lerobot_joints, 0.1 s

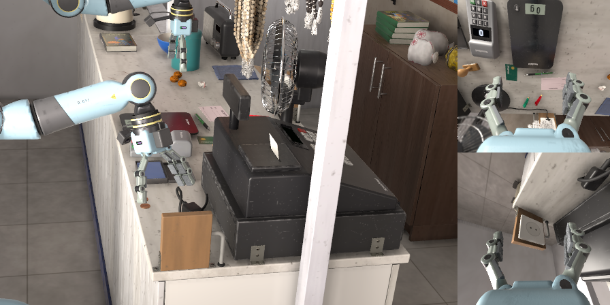R joints 9 23 97 4 -93 55, 466 -444 139, 23 -32 -92, 82 57 0, 104. L joints 49 0 53 0 -102 0, 615 241 198, 0 0 -100, 0 100 0, 104. Torso joints 619. Camera 209 -1853 889, 24 88 -41, 97 -23 7
{"right_j1.pos": 9.3, "right_j2.pos": 22.8, "right_j3.pos": 97.5, "right_j4.pos": 4.0, "right_j5.pos": -93.0, "right_j6.pos": 54.8, "right_grip.pos": 100, "left_j1.pos": 48.6, "left_j2.pos": 0.0, "left_j3.pos": 53.5, "left_j4.pos": -0.1, "left_j5.pos": -101.9, "left_j6.pos": 0.0, "left_grip.pos": 100, "t1.pos": 619.5}

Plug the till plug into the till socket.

{"right_j1.pos": 12.8, "right_j2.pos": 12.7, "right_j3.pos": 96.7, "right_j4.pos": -8.0, "right_j5.pos": -96.1, "right_j6.pos": 59.7, "right_grip.pos": 100, "left_j1.pos": 48.6, "left_j2.pos": 0.0, "left_j3.pos": 53.5, "left_j4.pos": 0.0, "left_j5.pos": -101.9, "left_j6.pos": 0.0, "left_grip.pos": 100, "t1.pos": 619.5}
